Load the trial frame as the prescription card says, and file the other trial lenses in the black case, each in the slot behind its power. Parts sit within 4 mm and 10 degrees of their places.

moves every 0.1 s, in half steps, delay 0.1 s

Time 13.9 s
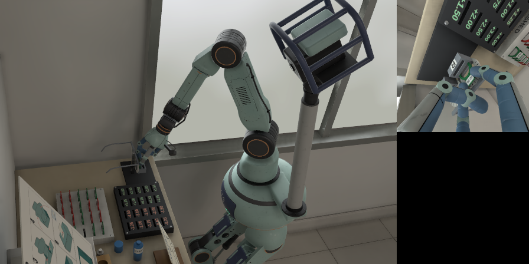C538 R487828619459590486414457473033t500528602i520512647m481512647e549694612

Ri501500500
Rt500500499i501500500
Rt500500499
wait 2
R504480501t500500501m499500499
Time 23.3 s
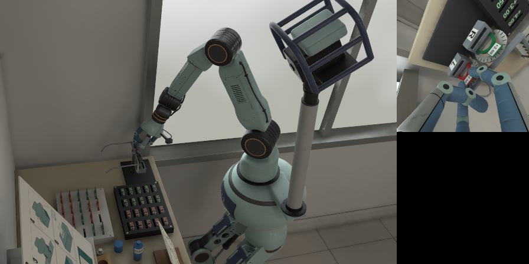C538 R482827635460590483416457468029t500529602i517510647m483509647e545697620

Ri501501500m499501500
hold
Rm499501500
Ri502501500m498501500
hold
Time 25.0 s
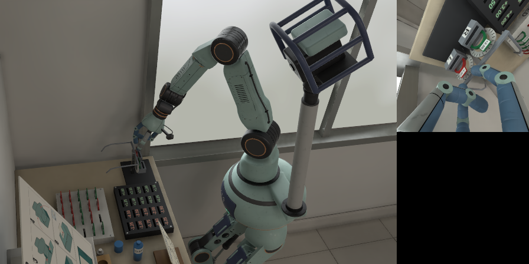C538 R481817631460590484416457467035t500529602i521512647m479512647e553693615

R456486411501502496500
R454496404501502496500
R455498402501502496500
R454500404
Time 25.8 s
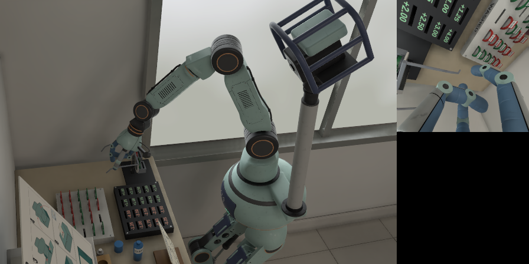C538 R462815592466593487412463468035t500529602i521512647m479512647e545697601

R454500404501502498500
R455504402501502496500
R457510403499502496500
R457522407499502497500
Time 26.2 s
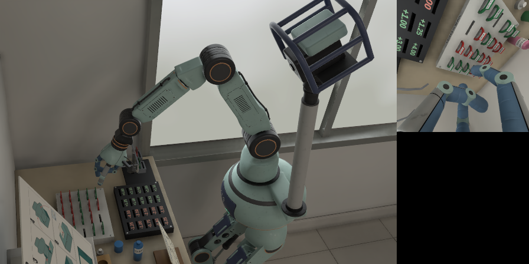C538 R452816570469594489411467469035t500529602i521512647m479512647e536704592

R460534414501502498500
R470554434501502498500
R482568457
R491558481
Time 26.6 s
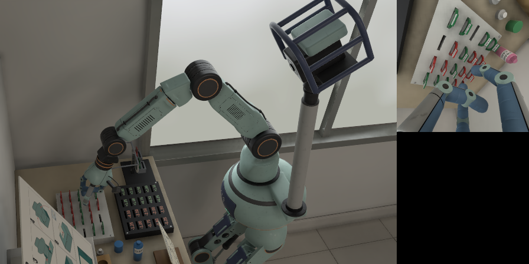C538 R445826554471595491409469470035t500529602i521512647m479512647e526715583

R499540497
R501520503
hold
hold
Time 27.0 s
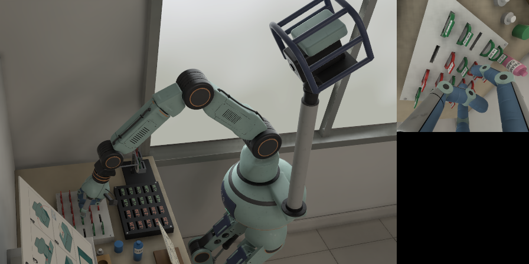C538 R444833552470595490410469471035t500529602i521512647m479512647e524718583

R500500500
R500502500
R500512500
R500524500
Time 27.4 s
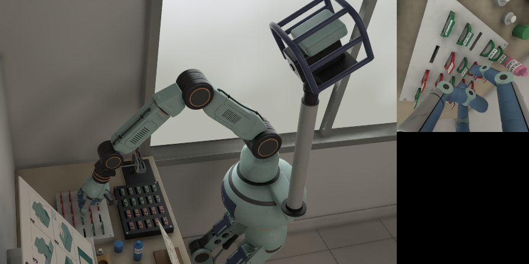C538 R444834552470595490410469471035t500528602i521512647m479512647e524718582

R500526500500502500500
R500522500
hold
hold
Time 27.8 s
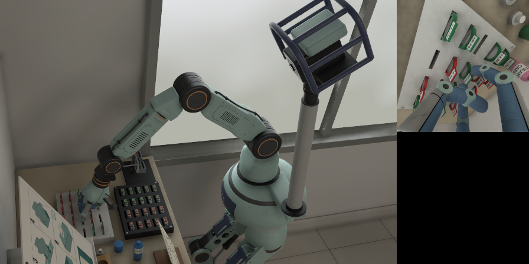C538 R444838552470595490409469471035t500529602i521512647m479512647e522721582

R500500500
hold
Ri498499499m502499500
Ri498499500
hold
Ri498499500m502499500
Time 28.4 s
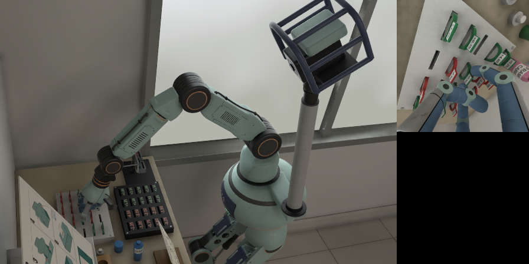C538 R444838552470595490409469471033t500529602i520511647m481511647e522721582

Ri498499500m502499500
Ri497498499m502499500
hold
hold
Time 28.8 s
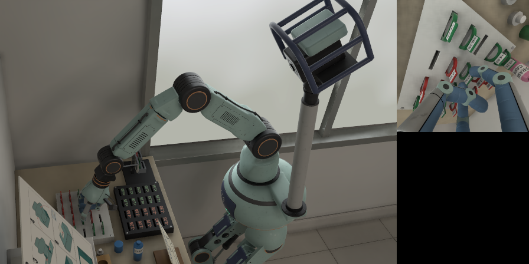C538 R444838552470595490409469471030t500528602i518510647m482510647e522721582

Ri498499499m502499499
Ri497499500m503498499
hold
Ri497500500
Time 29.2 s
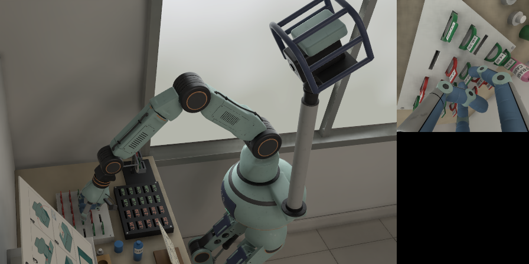C538 R444838552470595490409469471029t500529602i517509647m483509647e522721582

Ri497500499m503499499
R500498500i498501499m504500499
R500484500i498502499m504501499
R500464500
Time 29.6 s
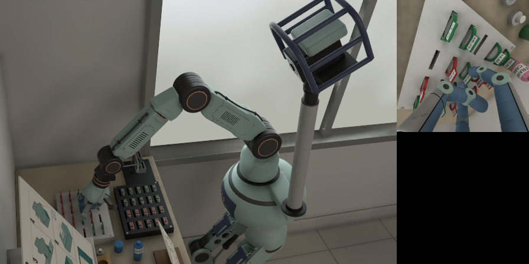C538 R444837552470595490409469471029t500529602i517510647m483509647e523720582

R500440500
R502424501
R506412508
R512412521
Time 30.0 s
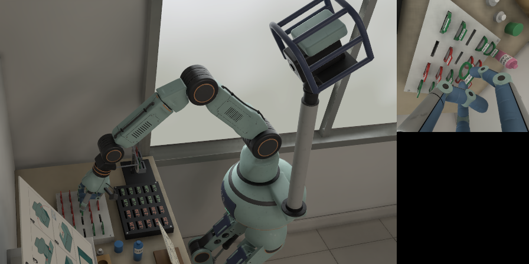C538 R445818554470595490410468471030t500529602i518512647m484510647e529712585

R529426542
R541446563
R550468576
R552484581
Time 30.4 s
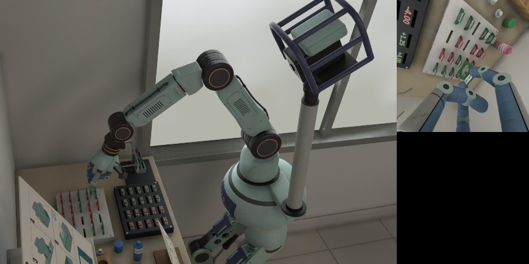C538 R453809566470595490410468471030t500529602i518512647m484510647e541701592

R556492584
R556498582501500498500
R556500582
R554500584
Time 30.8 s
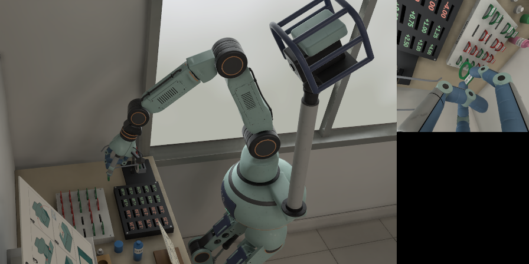C538 R466808584470595490410468471030t500528602i518512647m484510647e551694599

R556500584
R556500584
R556500584
R556502582501500498500
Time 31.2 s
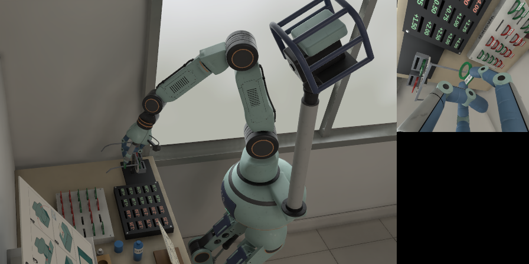C538 R480808605470595489410468471030t500529602i518512647m484510647e560690604

R554504582
R551510579
R539534558
R523558534
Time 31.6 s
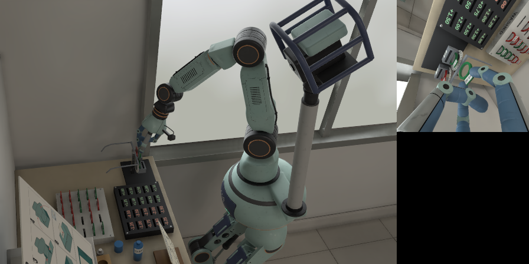C538 R489813619470595489410468471030t500528602i518512647m484510647e564688607

R510560516
R503546505
R502524501
hold
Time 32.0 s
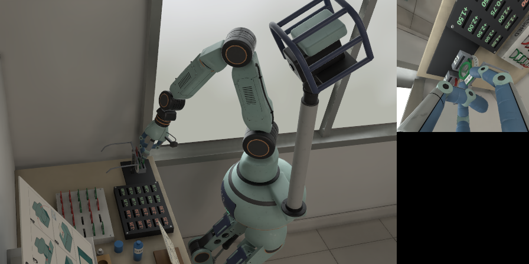C538 R490821620471595489409469471030t500529602i518512647m484510647e556691610

hold
hold
R499506502500496500500
R499510502500494500500
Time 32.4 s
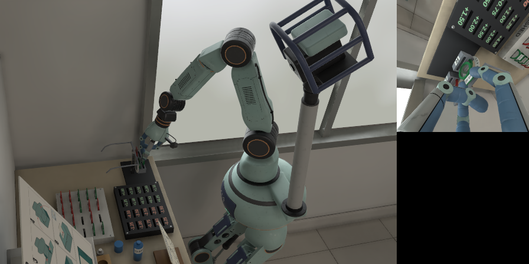C538 R490821620471595489410469470030t500529602i518512647m484510647e556691610

R499510502500496500500
R501508503500498500500
R502506501
R500506500
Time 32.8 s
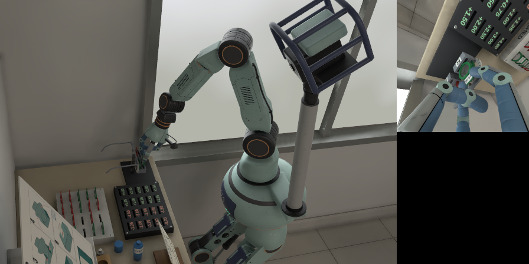C538 R490823621471595488410469468030t500529602i518512647m484510647e554692610

R500510500
R500514500
R500516500
R500516500
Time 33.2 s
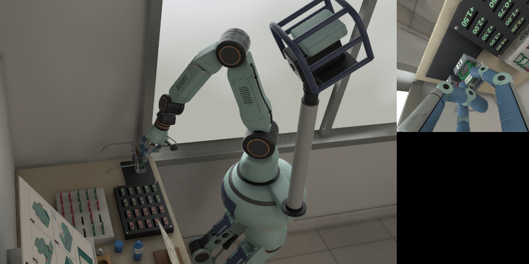C538 R490826621471595488411469468030t500529602i518512647m484510647e551693611

hold
hold
hold
hold
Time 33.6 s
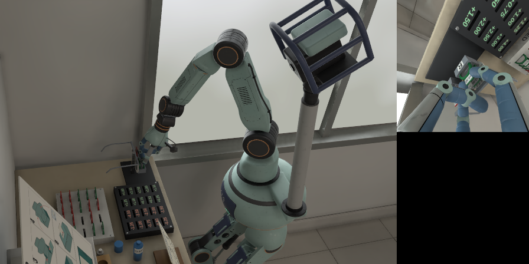C538 R490827621471595488411469468030t500528602i518512647m484510647e550694611

R500502500i502501500m499501500
hold
hold
Rm498501500
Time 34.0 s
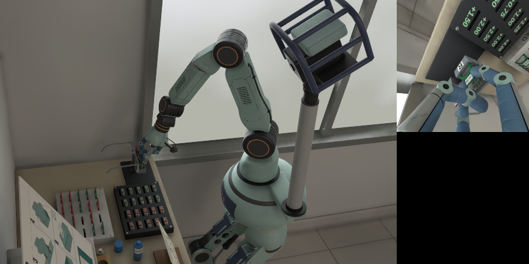C538 R490827621471595488410469468032t500529602i519513647m483511647e550694611

hold
Ri501500500
Rm498500500
Ri502500500m498500500
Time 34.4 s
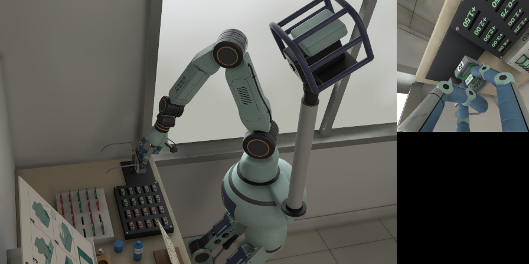C538 R490827621471595488411469468034t500529602i521513647m480512647e550694611

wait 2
Rm499501500
Ri500500499
R500496500
R500480500
R497462497
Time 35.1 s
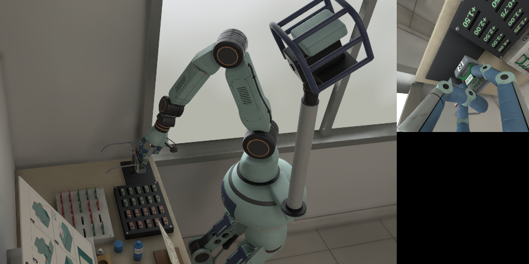C538 R490826620471595488410469468035t500528602i521513646m479512647e552693611

R483448482
R463444463
R444464445
R429490432
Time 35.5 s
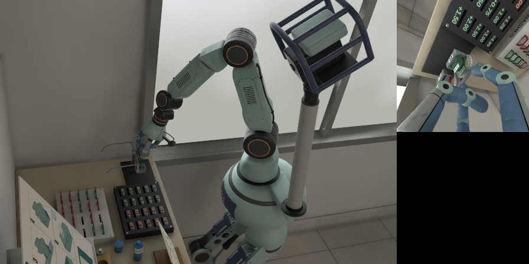C538 R483815613471595489410469468036t500529602i521513646m479513647e557691607

R421500423500502500500
R421500423
R424500422
R424500422
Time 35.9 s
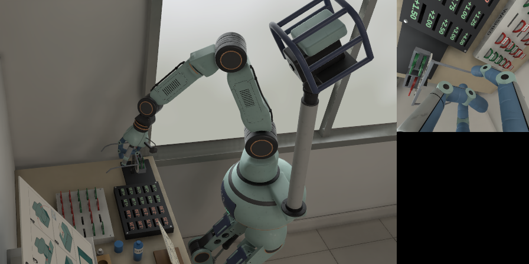C538 R466815597472595490410470469036t500529602i521513646m479513647e546696603

R422500421499502502500
R423502424
R423506424
R423510424
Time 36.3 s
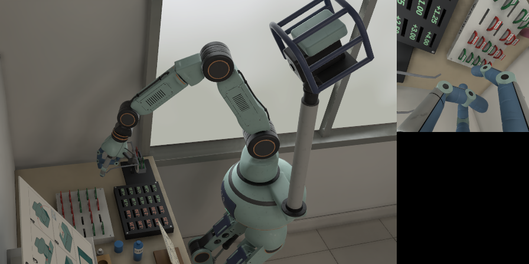C538 R451815582471595491410470469036t500529602i521513646m479513647e535704597

R425522424
R431534431499502502500
R447556448
R466570467
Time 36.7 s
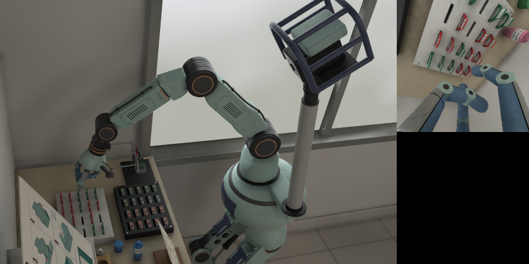C538 R434823566471595491409470471036t500529602i521513646m479513647e523717589

R484562485
R497540497
R502522501
hold
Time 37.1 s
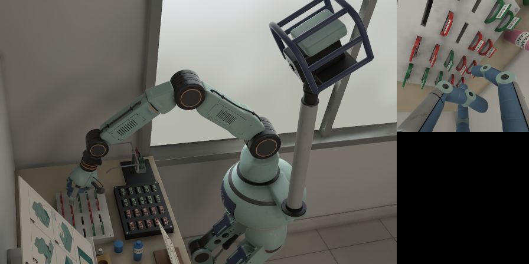C538 R432833563471595491409469470036t500528602i521513646m479513647e519723587

hold
hold
R499512502
R500524500
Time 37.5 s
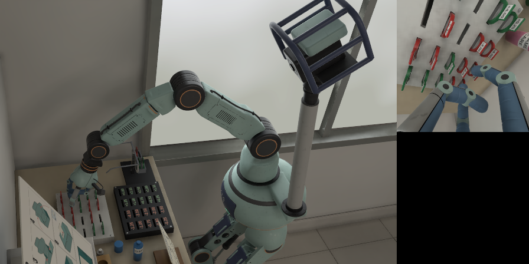C538 R432834564471595491410469471036t500529602i521513646m479513647e518724587

R500526500
R500522500
hold
R500502500
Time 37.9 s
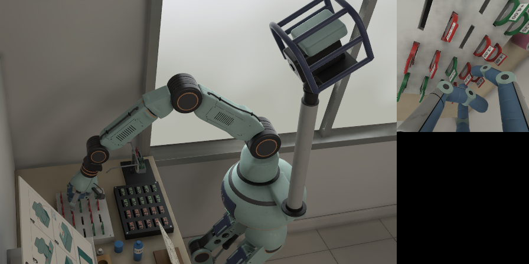C538 R432838564471595491410469471036t500528602i521513646m479513647e517726587

hold
hold
Ri499499500m501499500
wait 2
Ri499499500m501499500
Ri499499500m502499500
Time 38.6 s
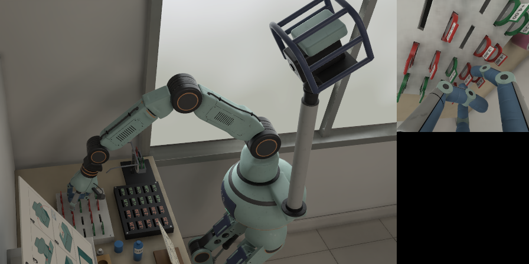C538 R432838564471595491410469471034t500528602i520512646m480512647e517726587

Ri499499500
Ri499499500m502499500
Ri498499500m502499500
Rm502499500
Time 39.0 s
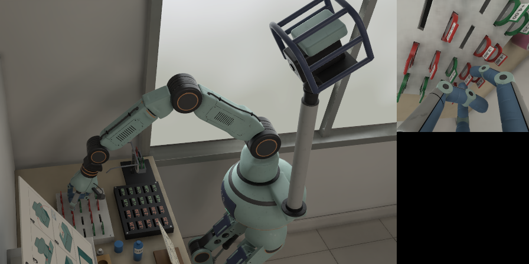C538 R432838564471595491410469471031t500529602i519511646m482511647e517726587

hold
Ri498499500
Rm502499499
R500498500
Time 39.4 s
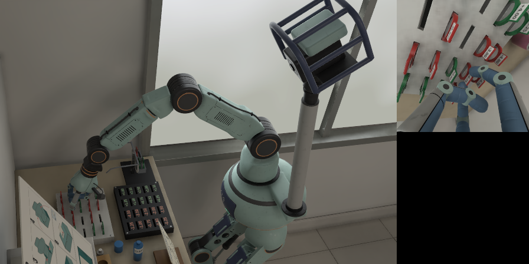C538 R432838564471595491410469471030t500529602i518510647m483510647e517726587

R500482500m503498499
R500462500i498500500
R500438500
R501420503m502500499
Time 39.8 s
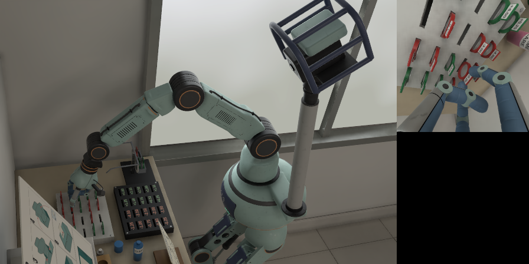C538 R432831564470595491410469470029t500529602i518510647m483509647e519722588

R509406513i497500499m502501499
R519408527i496500499m502502499
R535428549
R550450570
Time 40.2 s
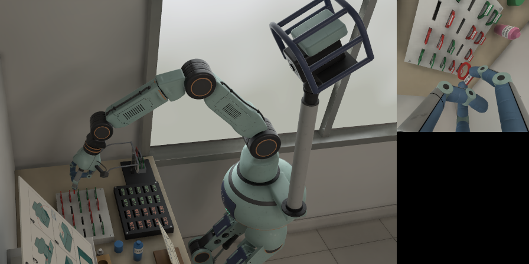C538 R437812570470595491410469471029t500529602i517511647m483510646e529710592

R559474581
R562488584
R563496588
R561500588
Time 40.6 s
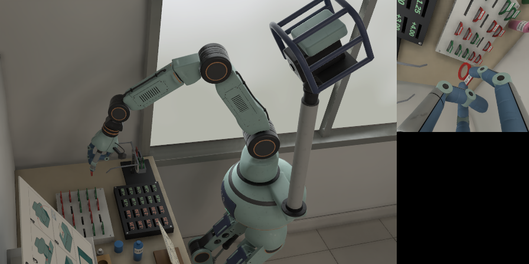C538 R450808588470595490410468471029t500528602i517511647m483510646e540700600

R563500588499500497500
R563500587
R565500587
R563500587
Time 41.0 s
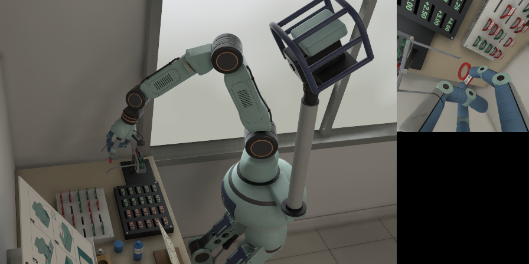C538 R464808607470595489410468471030t500529602i517511647m483510646e550694606

R563500588
R561502588
R563502588
R559508581
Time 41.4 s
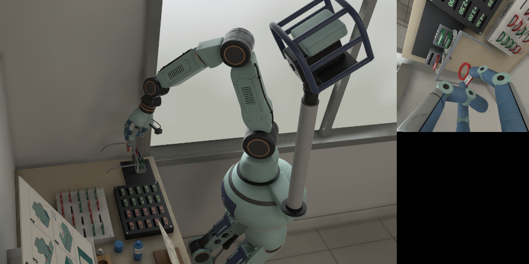C538 R478808626470595489410468471029t500528602i517511647m483510646e557691611

R546534562
R528560538
R512560516
R503546503
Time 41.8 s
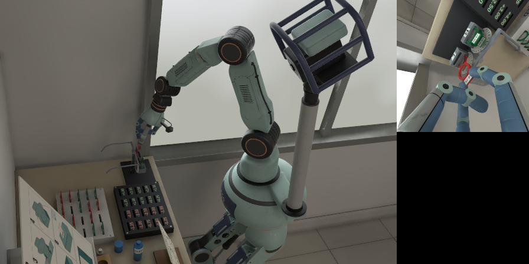C538 R485818636471595489410469471030t500529602i517511647m483510646e553693615

R500524500
hold
hold
hold
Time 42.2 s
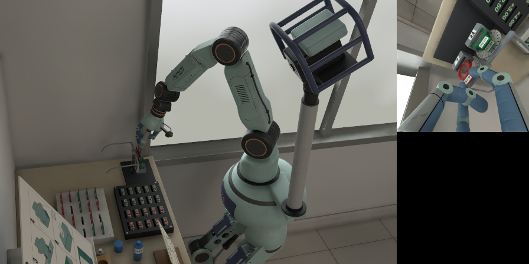C538 R485821636471595489410469471030t500529602i517511647m483510646e550694616

R503504499
R503508499
R501510498
R500508500
R500506500
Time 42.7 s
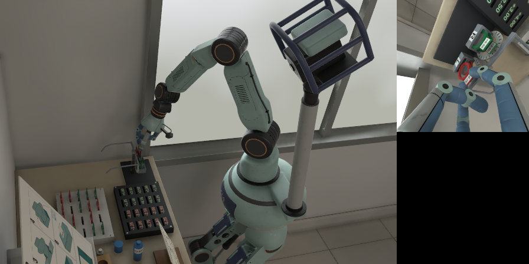C538 R485823636471595489410469471030t500528602i517511647m483510646e549695617

R500506500
R500510500
R500514500
R500516500
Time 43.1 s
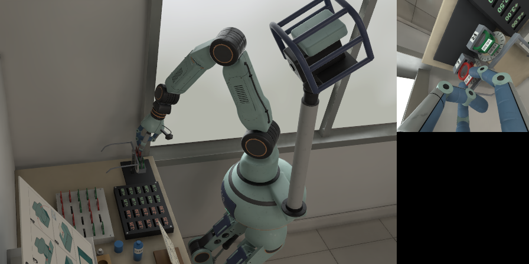C538 R485825636471595489410469471030t500529602i517511647m483510646e548696617

R502516501
R502510501
hold
hold
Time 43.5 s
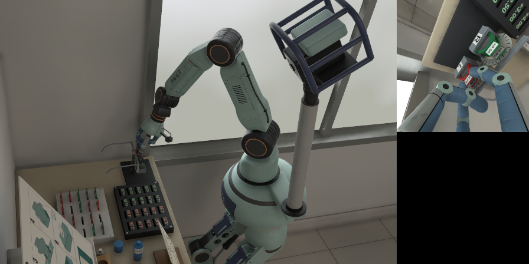C538 R485827636471595489410469471029t500528602i517511647m483511646e546697618

Ri501501500m499501500
hold
Rm498501500
Ri502501500
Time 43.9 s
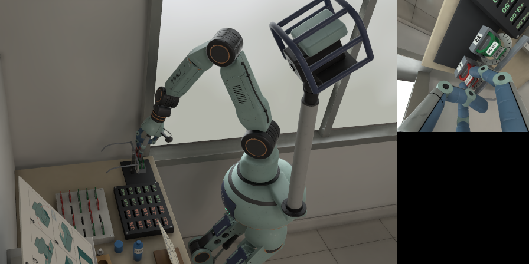C538 R485827636471595489410469471031t500529602i518512647m482511646e546697618

Rm498501500
Rm498501500
Ri502500499
Ri502500500
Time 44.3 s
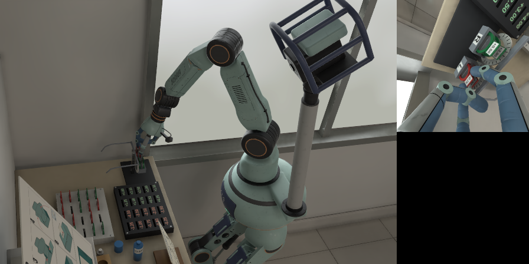C538 R485827636471595489410469471034t500529602i520512647m480513646e546697618

Rm499500500
Ri501500500
hold
hold
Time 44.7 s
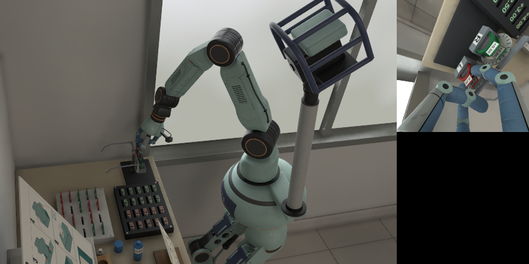C538 R485827636471595489410469471035t500529602i521512647m479513647e546697618

R500480500
R498462499
R500458500
R500464500
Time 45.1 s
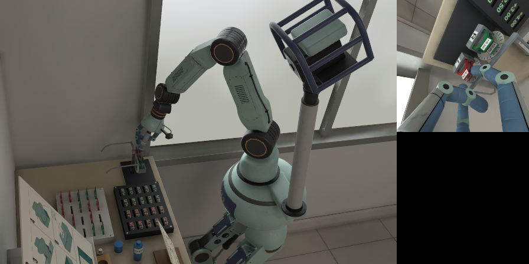C538 R485820636471595489410469471035t500529602i521512647m479513647e551694616

R500474500
R498484499
R498492499
hold
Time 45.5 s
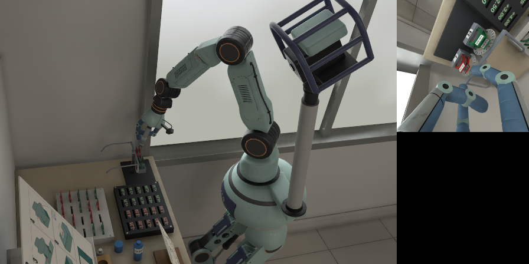C538 R485817636471595489410469471035t500528602i521512647m479513647e554692615

hold
R498498487t500488519i497499500m503498500
R492496470501500498500t500459541
R484498445501500496500t500455539
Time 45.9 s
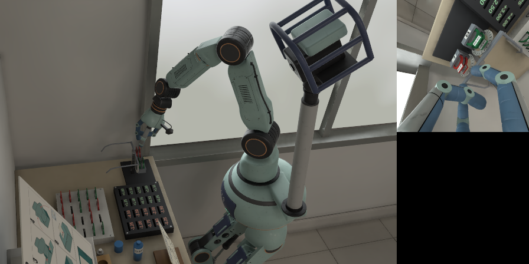C538 R484816631472595490409470471018t500507632i519511647m481511647e554692613

R476498421502500492500t500468523m501499500
R474498408502500492500t500482508
R472500401502500492500t500492503
R472500399503500490500
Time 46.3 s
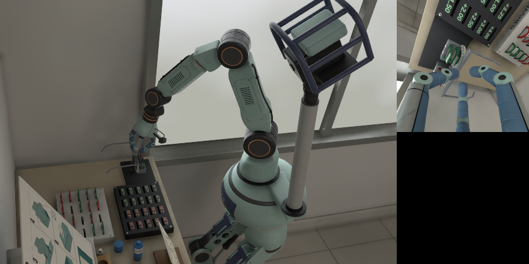C538 R479816613477597492408476470025t500481646i518511647m482511647e552693607

R472500399503500490500
R472500399500500492500
R471500397500500492500
R472500399501500490500
